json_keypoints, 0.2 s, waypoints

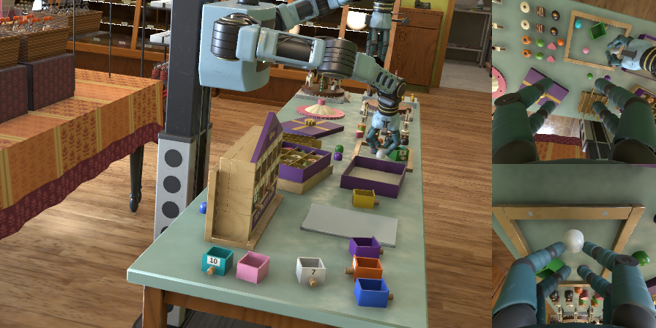R 490 142 51, 1 34 -94, -100 0 0, 20, tips 19 -18 131, 19 18 131, -19 12 129, -19 -12 129. L 424 281 315, 0 0 -100, 19 -98 0, 54, tips 19 35 131, 19 -35 131, -19 -35 131, -19 35 131. Base. Camera 484 -1783 582, -20 93 -32, 97 24 9
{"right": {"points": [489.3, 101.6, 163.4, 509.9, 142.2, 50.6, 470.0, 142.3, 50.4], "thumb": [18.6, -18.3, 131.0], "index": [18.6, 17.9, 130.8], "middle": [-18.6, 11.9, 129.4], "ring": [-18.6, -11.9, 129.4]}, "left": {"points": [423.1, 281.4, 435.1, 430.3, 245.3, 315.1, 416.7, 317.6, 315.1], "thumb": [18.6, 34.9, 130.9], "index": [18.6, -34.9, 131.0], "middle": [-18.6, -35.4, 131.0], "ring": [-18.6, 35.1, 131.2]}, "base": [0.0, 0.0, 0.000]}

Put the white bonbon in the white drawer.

{"right": {"points": [490.4, 67.4, 199.3, 502.5, 108.2, 86.4, 477.4, 107.7, 86.3], "thumb": [18.6, -14.4, 130.0], "index": [18.6, 11.7, 129.0], "middle": [-18.6, 12.0, 129.5], "ring": [-18.6, -12.1, 129.5]}, "left": {"points": [423.0, 281.1, 435.3, 430.2, 244.9, 315.2, 416.5, 317.7, 315.3], "thumb": [18.6, 35.1, 131.0], "index": [18.6, -35.1, 131.0], "middle": [-18.6, -34.8, 131.2], "ring": [-18.6, 35.1, 131.3]}, "base": [0.0, -0.1, 0.000]}
